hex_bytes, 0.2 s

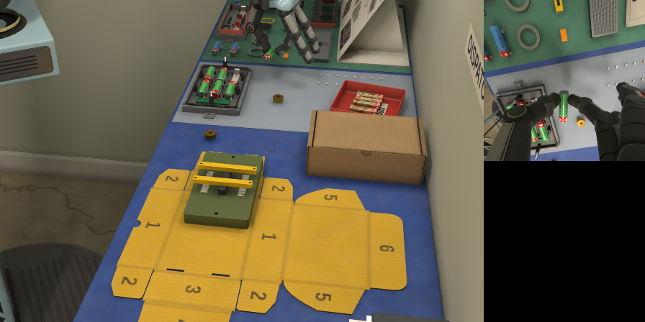R 77 701 1536, 1 100 1, 92 -1 -38, 11, tips 0 -18 175, 30 102 174, 0 15 177, -30 104 173. Base. Camera 1610, 0 57 82, 100 0 0

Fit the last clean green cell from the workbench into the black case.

6D26297F28127F3695FFF80080080080080080080080080080084D7D3800800800
